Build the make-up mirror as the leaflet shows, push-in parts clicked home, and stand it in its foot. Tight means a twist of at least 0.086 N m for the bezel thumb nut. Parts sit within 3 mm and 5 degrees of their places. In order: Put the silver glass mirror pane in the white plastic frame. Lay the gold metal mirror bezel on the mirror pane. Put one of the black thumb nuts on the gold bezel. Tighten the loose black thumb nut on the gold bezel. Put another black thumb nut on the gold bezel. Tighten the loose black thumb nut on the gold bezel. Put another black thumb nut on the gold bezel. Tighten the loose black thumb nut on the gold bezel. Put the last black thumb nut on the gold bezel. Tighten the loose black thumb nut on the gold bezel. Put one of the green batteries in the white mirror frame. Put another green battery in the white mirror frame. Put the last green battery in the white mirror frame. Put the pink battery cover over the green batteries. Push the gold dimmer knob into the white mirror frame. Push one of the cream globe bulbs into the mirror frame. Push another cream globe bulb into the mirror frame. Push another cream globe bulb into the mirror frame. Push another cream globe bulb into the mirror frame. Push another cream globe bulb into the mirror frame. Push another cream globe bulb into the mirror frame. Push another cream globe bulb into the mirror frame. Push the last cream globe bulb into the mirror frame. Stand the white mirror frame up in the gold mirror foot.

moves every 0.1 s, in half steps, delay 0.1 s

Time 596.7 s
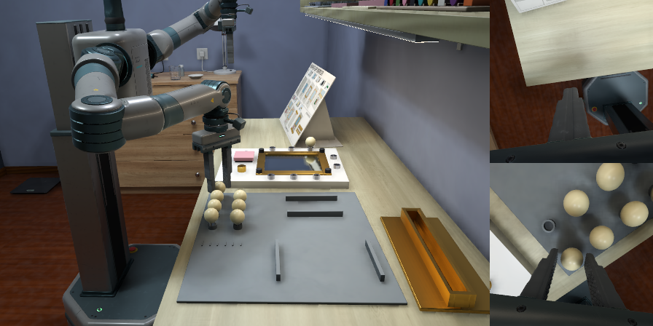C521 R479617517500600500425500434044e426548450 L483552692500600500496500400000e446511764

hold
hold
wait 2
R498470501
R500440503
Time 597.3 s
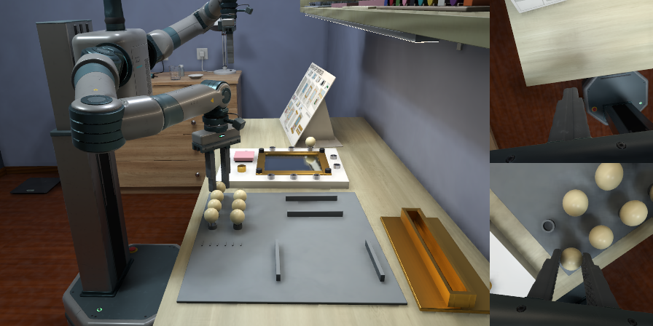C521 R479617516500600500424500435034e426548450 L483552692500600500496500400000e446511764

R508412517
R516402538
R532424569
R545454596500498500500
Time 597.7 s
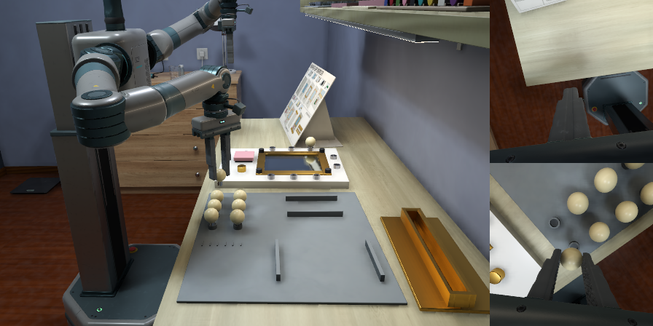C521 R480605519500600500424500435034e430546451 L482552692500600500496500400000e446511764

R554482614
R557494622e640516585
R557498622e633512592
R556498623e625508598
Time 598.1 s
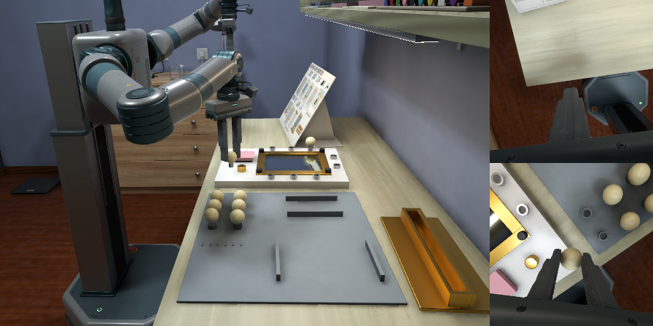C521 R488600535500600500425500434034e451548461 L483552692500600500496500400000e446511764

R556498623e615502599
R557498625e607486602
R559498624e599478603
R559498624
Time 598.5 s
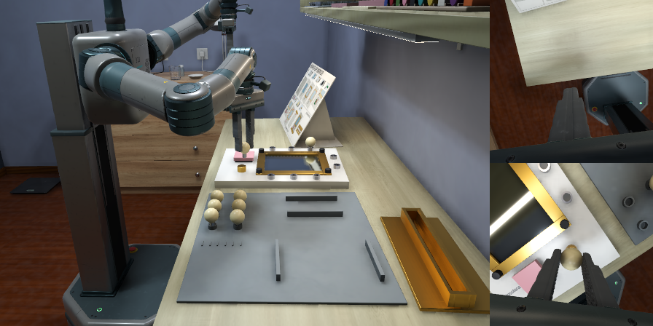C521 R498600556499600500425499434034e470548477 L483552692500600500496500400000e446511764

R558498622
R559498621
R559498621
R558498622
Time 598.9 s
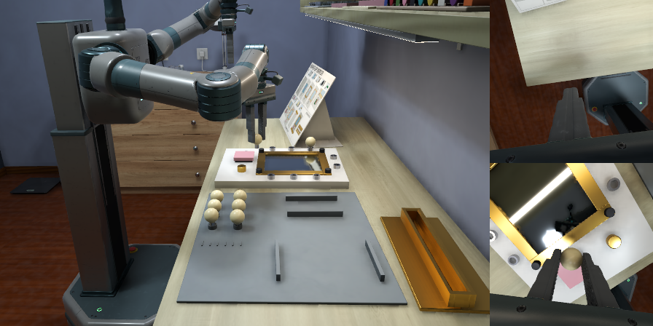C521 R508600576499600500425499434034e485545496 L483552692500600500496500400000e446511764

R556504620
R553514613
R540532585
R524544552
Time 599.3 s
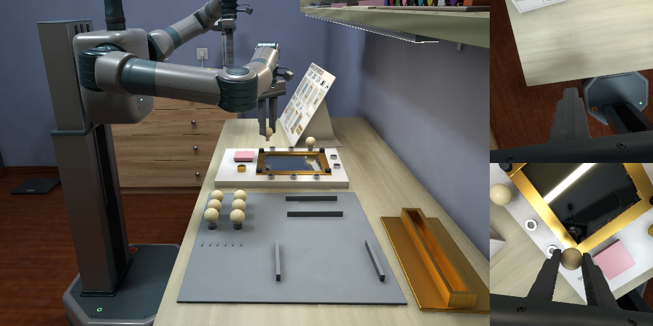C521 R517601596499600500425499434034e494546516 L483552693500600500496500400000e446511764

R511538522
hold
R500506500
hold
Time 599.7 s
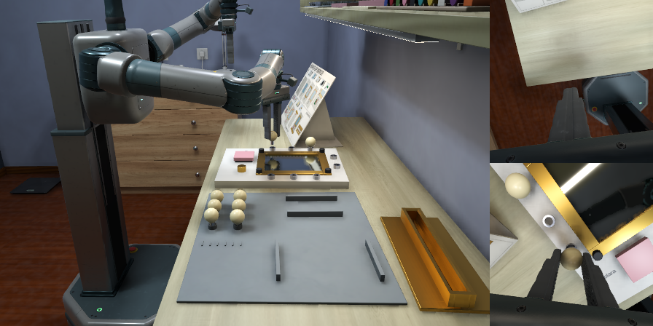C521 R521607603500600500425500434034e496549522 L483552692500600500496500400000e446511764

hold
hold
R498506497
R498512497
